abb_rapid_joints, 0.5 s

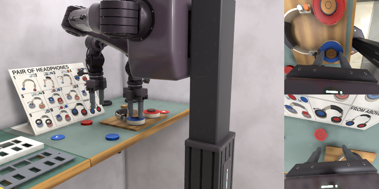R joints 97 24 -112 95 -71 4 -34, 475 -92 87, 0 0 -100, 26 -97 0, 71. L joints 94 -18 -112 93 -67 2 -77, 289 -139 53, 0 0 -100, -99 13 0, 48. Torso joints 788. Base. Camera -394 803 375, 55 -81 -20, -83 -56 -1
T_ROB_R: MoveAbsJ [97.2,24.2,-112.0,95.4,-70.7,4.4,-34.2], vmax, fine, tool0;
T_ROB_R: g_MoveTo 71.1;
T_ROB_L: MoveAbsJ [93.9,-17.5,-111.9,93.2,-67.0,2.4,-77.2], vmax, fine, tool0;
T_ROB_L: g_MoveTo 48.0;
Set_torso [787.6];
Set_base [0.0,0.0,0.0];

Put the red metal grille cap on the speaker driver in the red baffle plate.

T_ROB_R: MoveAbsJ [91.6,12.9,-113.0,81.3,-68.0,4.7,-36.0], vmax, fine, tool0;
T_ROB_L: MoveAbsJ [95.4,-10.0,-108.1,103.5,-70.5,0.6,-64.6], vmax, fine, tool0;
T_ROB_L: g_MoveTo 71.0;
Set_base [0.1,0.0,0.0];
